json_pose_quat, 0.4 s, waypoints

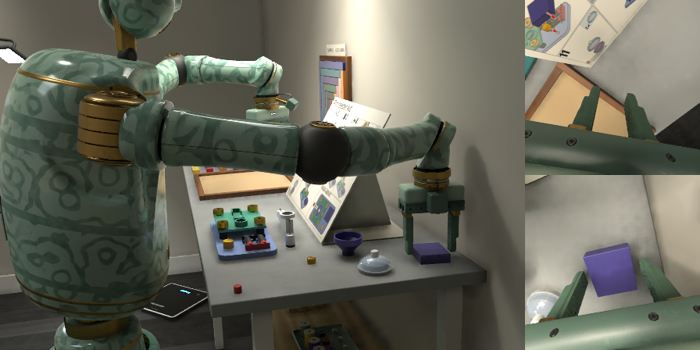R 655 -166 24, 0 -1 -100, 99 -12 0, 71. L 443 353 130, 1 0 -100, -89 -46 -1, 34. Base. Camera 191 -1130 414, 15 96 -22, 99 -16 -5
{"right": {"position": [0.655, -0.166, 0.024], "rotation": [0.002, 0.748, 0.664, -0.002], "gripper": 0.071}, "left": {"position": [0.443, 0.353, 0.130], "rotation": [0.002, -0.855, 0.519, -0.004], "gripper": 0.034}, "base": [0.000, 0.000, 0.000]}

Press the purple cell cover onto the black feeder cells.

{"right": {"position": [0.656, -0.166, 0.016], "rotation": [0.002, 0.748, 0.664, -0.001]}}
